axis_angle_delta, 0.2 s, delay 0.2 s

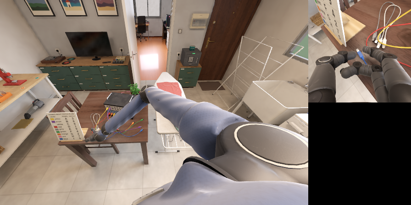R 881 161 794, 66 34 -67, 27 -94 -22, 0, tips 0 -21 168, 15 17 178, -15 -25 119. Base. Camera 128 -48 1736, 61 -39 -69, -54 -84 0

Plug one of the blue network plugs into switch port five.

position: -0.4 -0.2 -1.8; rotation: 0.91 -0.41 0.00 0.5; thumb: 0.0 0.0 0.0; index: 0.0 0.0 0.0; middle: 0.0 0.0 0.0
base: 0.0 0.0 0.0
